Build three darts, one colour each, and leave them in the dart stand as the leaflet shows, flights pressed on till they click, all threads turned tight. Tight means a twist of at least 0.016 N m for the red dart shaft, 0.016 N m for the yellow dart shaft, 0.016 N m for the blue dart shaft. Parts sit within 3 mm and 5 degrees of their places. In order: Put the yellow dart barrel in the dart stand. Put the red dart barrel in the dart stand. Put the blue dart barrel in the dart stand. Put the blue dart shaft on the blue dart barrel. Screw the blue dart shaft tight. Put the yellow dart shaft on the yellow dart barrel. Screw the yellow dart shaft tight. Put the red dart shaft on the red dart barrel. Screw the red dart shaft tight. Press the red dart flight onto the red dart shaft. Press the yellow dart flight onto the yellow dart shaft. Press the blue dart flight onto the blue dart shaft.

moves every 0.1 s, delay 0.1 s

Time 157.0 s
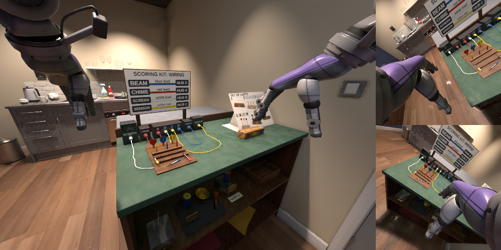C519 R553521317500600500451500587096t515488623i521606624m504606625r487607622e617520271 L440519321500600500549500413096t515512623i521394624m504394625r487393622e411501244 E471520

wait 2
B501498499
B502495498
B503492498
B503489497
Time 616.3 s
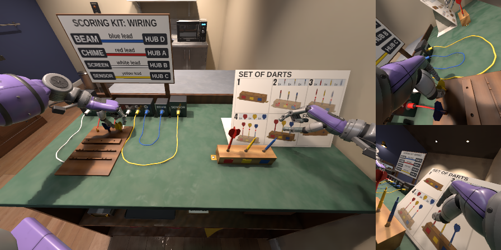C542 R589574336447573544468435569009t515529624i515565625m507544574r490540566e604569231 L423590354508600503407508463016t515475624i515432625m506457574r490460566e381532276 E523542

hold
hold
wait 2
L499501500
hold
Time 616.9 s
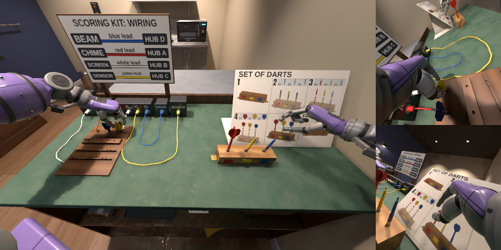C542 R589574336447573544468435569009t515529624i515565625m507544574r490540566e604569231 L423590354508600503406508468016t515475624i515432625m506457574r490460566e382531278 E523542

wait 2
Lt500496500i500505500
hold
Lt500496500i500505500
Lt500496500i500505500
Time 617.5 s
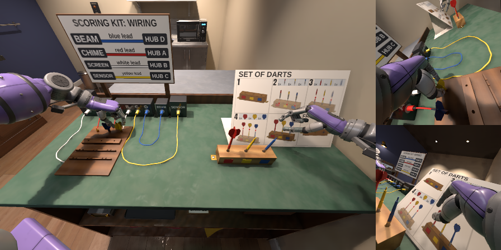C542 R589574336447573544468435569009t515529624i515565625m507544574r490540566e604569231 L423590354508600503406508467011t515472624i515435625m506457574r490460566e382531278 E523542

Li500505500
Lt500497500i501505500
Lt500496500i501505500
Lt500496500i501505500
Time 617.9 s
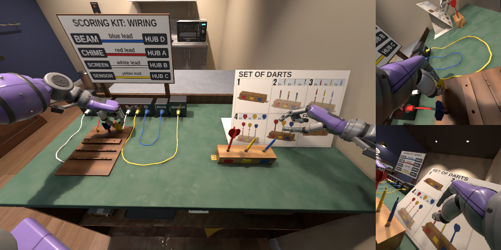C542 R589574336447573544468435569009t515529624i515565625m507544574r490540566e604569231 L423590354508600503406508467004t515468624i516441626m506457574r490460566e382531278 E523542

Lt500496500i500505500
Lt500496500i500506500
Lt500497499i500504498
Lt501493497i502509496m500500498r500500498
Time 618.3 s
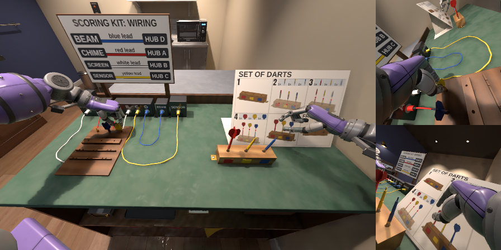C542 R589574336447573544468435569009t515529624i515565625m507544574r490540566e604569231 L423590354508600503406508467000t515465625i516445626m506457574r490460566e382531278 E523542

Lt501487495i502512494m500500497r500500497
Lm500500497
Li502511496m500500497r500500497
Lm500500497r500500497
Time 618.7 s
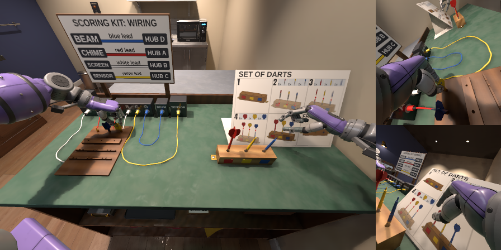C542 R589574336447573544468435569009t515529624i515565625m507544574r490540566e604569231 L423590354508600503406508467000t515464624i516447625m506457571r490460563e382531277 E523542

Lm500500497
Lm500500497r500500497
hold
L500497500m500500497r500499497
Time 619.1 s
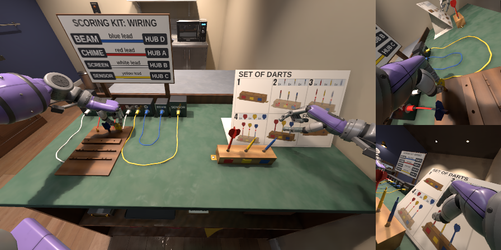C542 R589574336447573544468435569009t515529624i515565625m507544574r490540566e604569231 L423590354508600503406508467000t515464624i517446625m506456568r490460560e382531277 E523542

L500492500
L500483500m500500497
L501473500m500499498r500499499
L505463499499500501500
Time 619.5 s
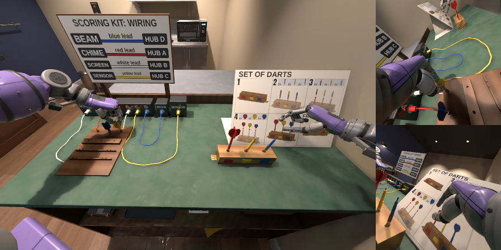C542 R589574336447573544468435569009t515529624i515565625m507544574r490540566e604569231 L423586354508600503406508467000t515464624i517446625m506456565r490459557e382531277 E523542

L511454497499499501500
L515449496500498500500
L517448496500497500500t502489497m500499499r500499499
L519450496500497500500
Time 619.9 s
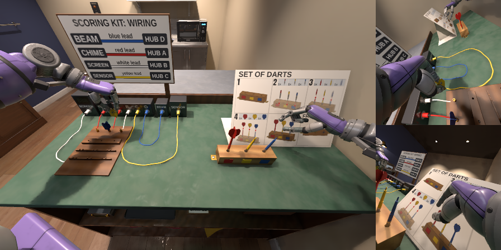C542 R589574336447573544468435569009t515529624i515565625m507544574r490540566e604569231 L427568353507600503406508466000t515464624i517447625m506455563r490458556e382530276 E523542

L523454494500497500500
L531465492500496501500
L541481489500496501500
L549493487501495500500
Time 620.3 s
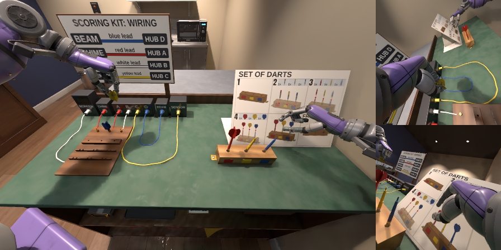C542 R589574336447573544468435569009t515529624i515565625m507544574r490540566e604569231 L437549351506600504408507461000t515464624i517446625m506454563r490457555e383527279 E523542

L553498486501495500500
L556500485501495500500e509492514
Re500498500 L556500485500495500500e511488517
L555500485500495500500e514486519
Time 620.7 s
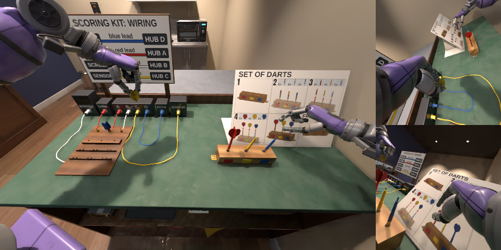C542 R589574337447573544468436569009t515529624i515565625m507544574r490540566e604569232 L459548345504600505411506455000t515464624i517446625m506454563r490457555e386526284 E523542

L554500486501495500500
L554500485501495500500
L554501486501495500500
L555501486501495500500
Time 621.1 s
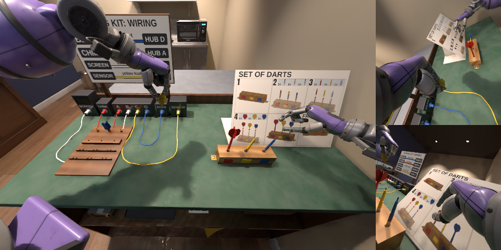C542 R589574336447573544468435569009t515529624i515565625m507544574r490540566e604569231 L482547339503600506415506448000t515464624i517446625m506454563r490457555e394519294 E523542

L556500485500494500500e539477529
L555500485500494500500e543476527
L554500485501495500500e547477524
L555501485501495500500
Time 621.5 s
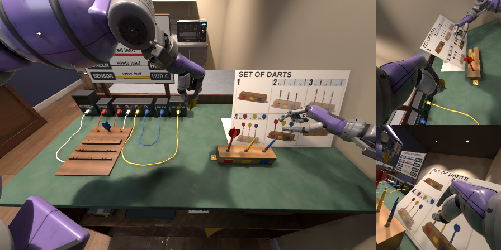C542 R589574337448573544468435569009t515529624i515565625m507544574r490540566e604569231 L505547333502600507419506442000t515464624i517446625m506454563r490457555e410510306 E523542

L555500485501495500500
L554499486501495500500
L555500485501495500500e560482509
L553502486501494500500
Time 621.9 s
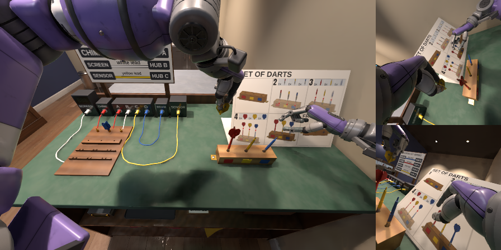C542 R589574336447573544468436569009t515529624i515565625m507544574r490540566e604569231 L528547326500600508423506436000t515464624i517446625m506454563r490457555e434502314 E523542

L550506487501494500500
L543515488501495500500
L534525491501495500500
L521530494e529509500
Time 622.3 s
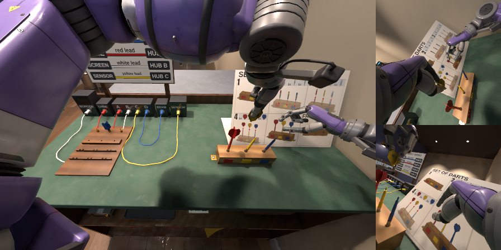C542 R589574336447573544468435569009t515529624i515565625m507544574r490540566e604569231 L549551321499600509429506430000t515464624i517446625m506454563r490457555e458499315 E523542

L510528497500498500500
L503520499
L500509500
hold
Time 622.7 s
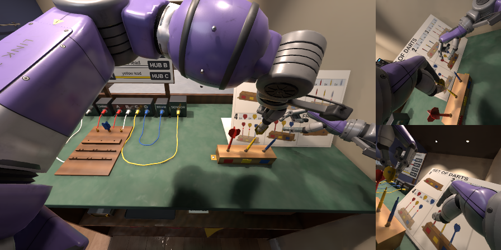C542 R589574336447573544468435569009t515529624i515565625m507544574r490540566e604569231 L555562319498600509432505427000t515464624i517446625m506454563r490457555e467503316 E523542

L500500500
hold
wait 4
L501502500500500497500t502485495i502515494
L501504499500500494500t502484494
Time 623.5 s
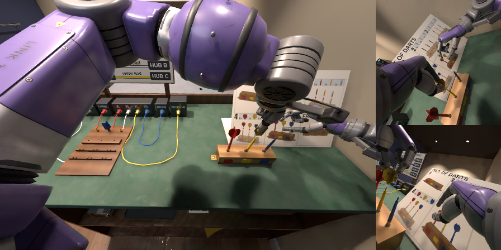C542 R589574336447573544468435569009t515529624i515565625m507544574r490540566e604569231 L555562319498600509432505427000t515464624i517446625m506454563r490457555e467503316 E523542

L500503499500500495500t502483494i503517493
hold
hold
hold
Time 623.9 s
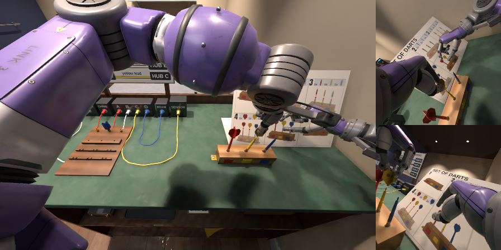C542 R589574336447573544468435569009t515529624i515565625m507544574r490540566e604569231 L556563319504599509432510427000t515463624i516447625m506454562r490457555e465505317 E523542

hold
L500502500499500500500
L499504499498500501500
L499504500
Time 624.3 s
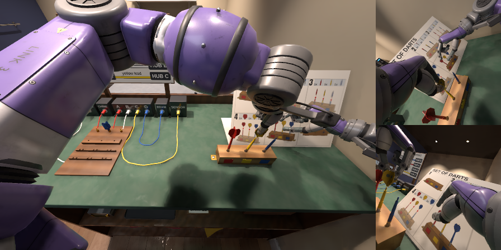C542 R589574336447573544468435569009t515529624i515565625m507544574r490540566e604569231 L556564319504600508432509427000t515463624i517447625m506454562r490457555e465505317 E523542

L500503500
L500503500
L499504500
hold
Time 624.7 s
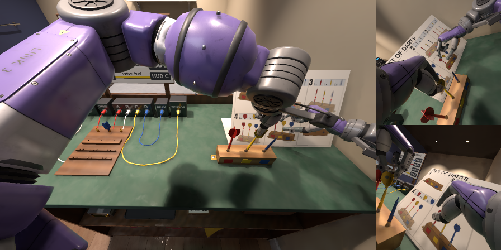C542 R589574336447573544468435569009t515529624i515565625m507544574r490540566e604569231 L556565318503600508432508427000t515463624i517447625m506454562r490457555e465506317 E523542

hold
L500501500
L500499500
L500498501
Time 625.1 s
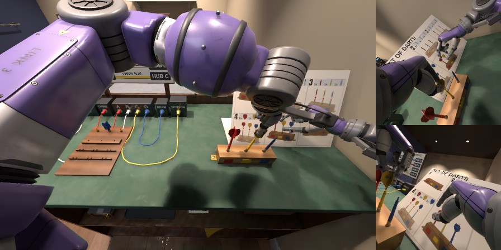C542 R589574336447573544468435569009t515529624i515565625m507544574r490540566e604569231 L555564318503600508432508427000t515463624i517447625m506454562r490457555e465506317 E523542

L501498501
L501498501
hold
hold
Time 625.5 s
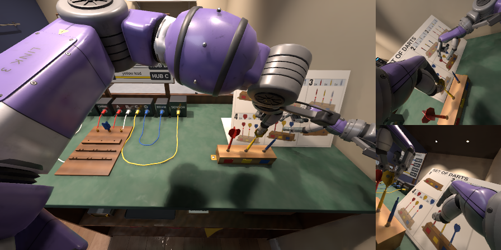C542 R589574336447573544468435569009t515529624i515565625m507544574r490540566e604569231 L556564319503600508432508427000t515463624i517447625m506454562r490457555e465506317 E523542

hold
L499501499502500500500
L499502499503500501500
L499502499
L500503499
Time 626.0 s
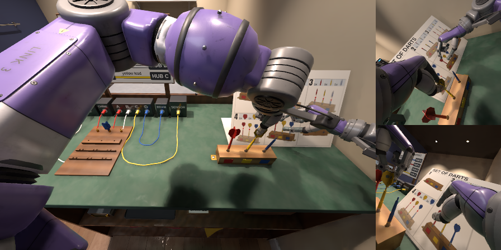C542 R589574336447573544468435569009t515529624i515565625m507544574r490540566e604569231 L555564319502599510432509427000t515463624i517447625m506454562r490457555e465505317 E523542

L500503500
L500503500
hold
hold
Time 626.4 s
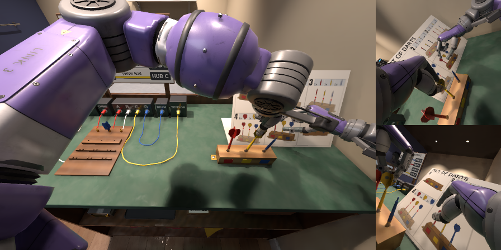C542 R589574336447573544468435569009t515529624i515565625m507544574r490540566e604569231 L555565319502599510432509427000t515463624i517447625m506454562r490457555e465506317 E523542

hold
L499503500
L499505500
L499506500
L499507501
L499508501500500500500e501501500
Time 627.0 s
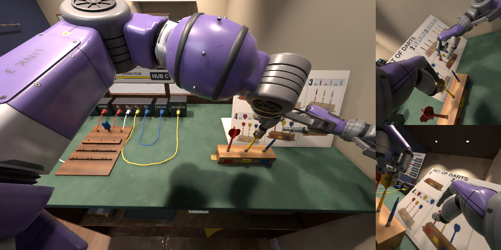C542 R589574336447573544468435569009t515529624i515565625m507544574r490540566e604569231 L555566318502599510432509427000t515463624i517447625m506454562r490457555e465506317 E523542

L499509501
hold
hold
hold
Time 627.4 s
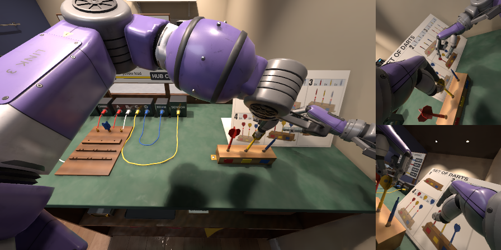C542 R589574336447573544468435569009t515529624i515565625m507544574r490540566e604569231 L555567319503599511432510427000t515463624i517447625m506454562r490457555e465506317 E523542

L497503502499500498500
L494501503497500496500
L492500505496500494500
L492499505496500494500
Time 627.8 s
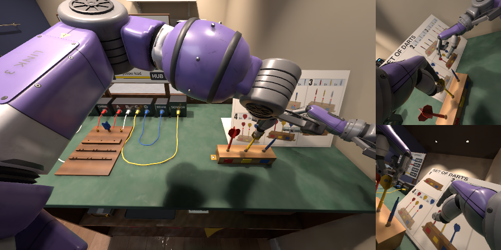C542 R589574336447573544468435569009t515529624i515565625m507544574r490540566e604569231 L554567319506599509432510427000t515463624i517447625m506454562r490457555e463507318 E523542

L495500503498500496500
L499501501499500498500
hold
hold
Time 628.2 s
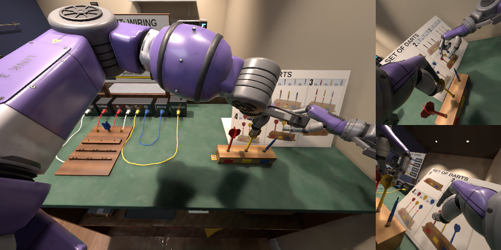C542 R589574336447573544468435569009t515529624i515565625m507544574r490540566e604569231 L552567320512599505433512427000t515463624i517447625m506454562r490457555e458509319 E523542

hold
Lt501492498i501509497
Lt500501500i500501500
Li500499500
Lt500501500i500499500
Lt500502500i500498500
Li500497500
L500501500t501509500i499488499m500502503r500502504
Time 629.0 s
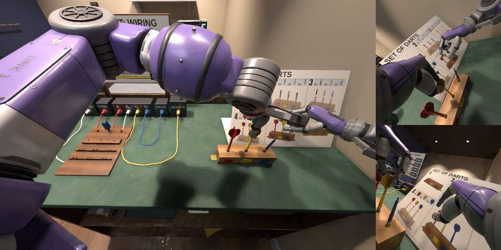C542 R589574336447573544468435569009t515529624i515565625m507544574r490540566e604569231 L552567320512599505433512427001t515466624i516444626m506454562r490457555e458509319 E523542

Lt501512500i499486499m500501503r500501505
Lt500508500i499490500m500500506r500501506
Lt500502500m500500504r500501506
Lm500502505r500501505
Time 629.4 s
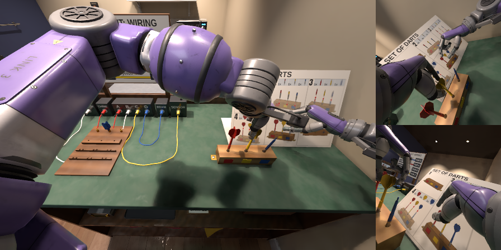C542 R589574336447573544468435569009t515529624i515565625m507544574r490540566e604569231 L552567320512599505433512427018t515476624i515431625m506456567r490458561e458509319 E523542

Li500501500m500501504
Lm500500505
Lm500500502
Lm500500502
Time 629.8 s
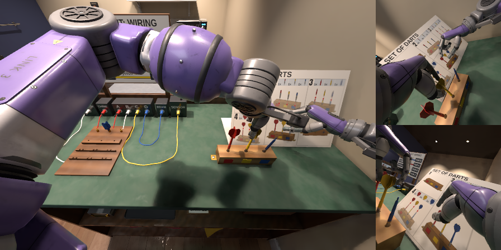C542 R589574336447573544468435569009t515529624i515565625m507544574r490540566e604569231 L552567320512599505433512427016t515475624i515431625m506457573r490459565e458509319 E523542

Lr500501501
L500498500
L500494500m500499501
L499488500
L499481500
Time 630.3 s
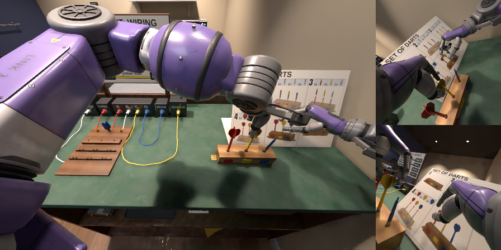C542 R589574336447573544468435569009t515529624i515565625m507544574r490540566e604569231 L552566320512599505433512427016t515475624i515431625m506457574r490460566e457509319 E523542

L491477502e489486496
L476476506500501501500e473487496
L461480509500502501500e458491495
L452486511500502501500e448496493
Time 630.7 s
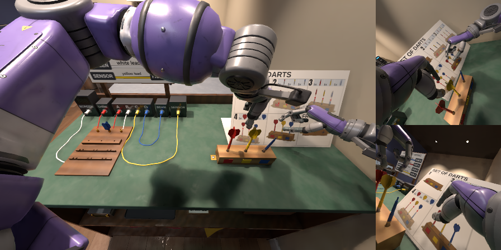C542 R589574337447573544468435569009t515529624i515565625m507544574r490540566e604569231 L546556322511599505432512427016t515475624i515431625m506456574r490460566e451504318 E523542

L448492512500501502500
L446499512500501502500
L446503511
L446505511
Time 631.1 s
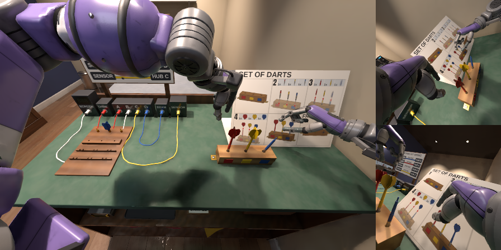C542 R589574336447573544468435569009t515529624i515565625m507544574r490540566e604569231 L523554327510599506431511429016t515475624i515431625m506456574r490460566e429506314 E523542

L446506512500501501500e449517476
L447508512500501502500e454517473
L448509512e456519470
L447511513
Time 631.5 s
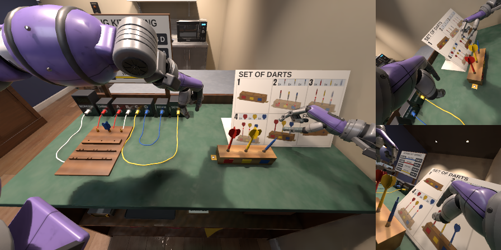C542 R589574336447573544468435569009t515529624i515565625m507544574r490540566e604569231 L500557332509599506430510430016t515475624i515431625m506456574r490460566e406513304 E523542

L447512514
L447515514499500501500
L448515514500501501500
L448515514
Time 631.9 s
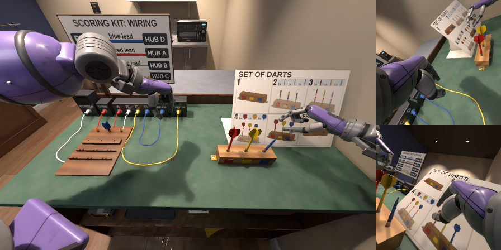C542 R589574336447573544468435569009t515529624i515565625m507544574r490540566e604569231 L478562338508600505430510430016t515475624i515431625m506456574r490460566e390524290 E523542

L448514513500500501500
L447514513500500501500
L447514514
L448515514500501501500e493512478
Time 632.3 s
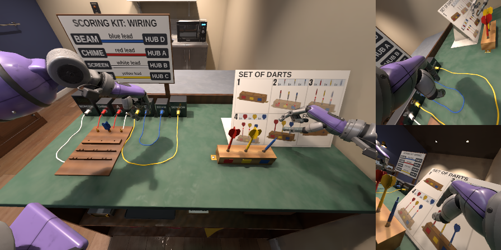C542 R589574336447573544468435569009t515529624i515565625m507544574r490540566e604569231 L456568343508600506429510430016t515475624i515431625m506456574r490460566e381531275 E523542

L447516514e494512481
L448514514e496510485
L448514513500500502500e497506489
L447515514e498504492
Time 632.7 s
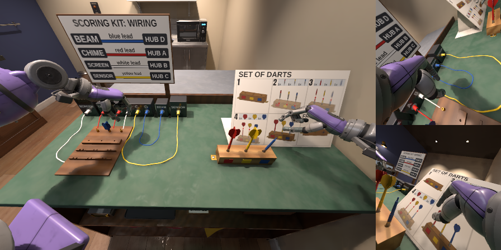C542 R589574337447573544468435569009t515529624i515565625m507544574r490540566e604569231 L433575349508600505428509431016t515475624i515431625m506456574r490460566e378536267 E523542

L448515514e499502496
L448514514e500500500
L460512510e501500503
L480506505e501501503
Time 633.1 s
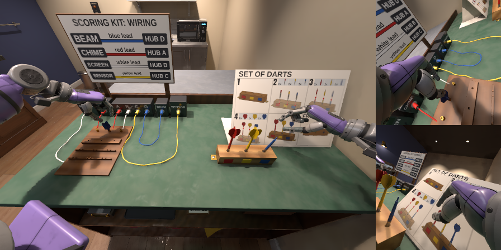C542 R589574336447573544468435569009t515529624i515565625m507544574r490540566e604569231 L411580355507600505428508431016t515475624i515431625m506456574r490460566e378536265 E523542

hold
hold
hold
L501509499500501501500
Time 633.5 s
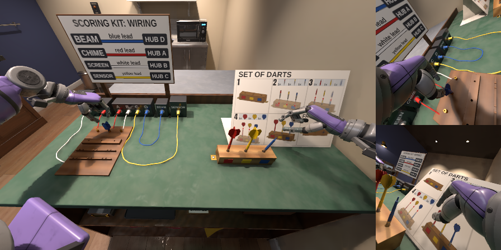C542 R589574336447573544468435569009t515529624i515565625m507544574r490540566e604569231 L409582356506600505428508431016t515475624i515431625m506456574r490460566e378537266 E523542

L502518498
L502521498
L501517499
L500511500
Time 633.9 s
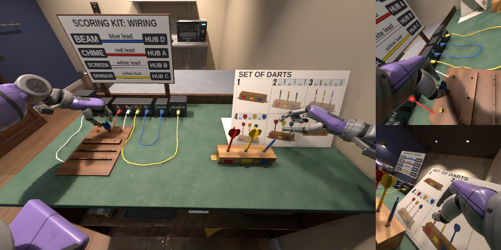C542 R589574336447573544468435569009t515529624i515565625m507544574r490540566e604569231 L409588355505600505428508431016t515475624i515431625m506456574r490460566e378537265 E523542

hold
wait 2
Lt500496500i500505500
hold
Lt500496500i500505500
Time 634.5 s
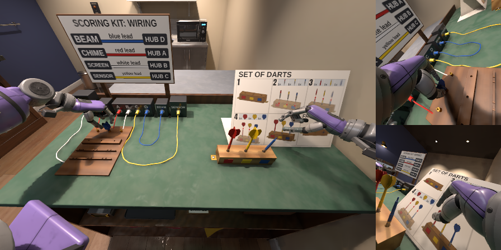C542 R589574336447573544468435569009t515529624i515565625m507544574r490540566e604569231 L409590355505600505428508431015t515474624i515432625m506456574r490460566e378537266 E523542

Lt499496500i500505500
Li500505500
Lt500497500i501506500
Lt500496500i501506500
